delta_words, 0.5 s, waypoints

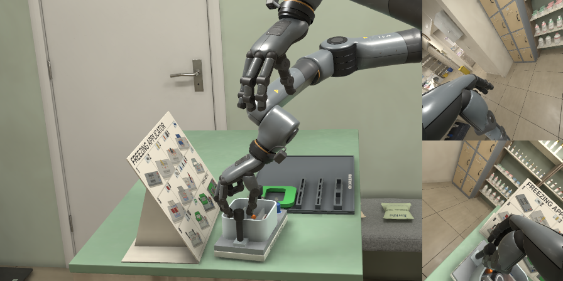R 23 624 1461, 0 100 0, -100 0 7, 30, tips 17 22 124, 25 67 125, 6 69 125, -13 42 57. L 86 285 1180, 0 100 0, 71 0 70, 96, tips 17 13 122, 29 -106 123, 6 -107 125, -18 -107 121. Camera 748, -2 29 96, 100 7 0

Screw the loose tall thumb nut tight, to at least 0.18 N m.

R left 10 near 1 ccw 23 open 11t500497500i501508499m500506500r500499509 L left 1
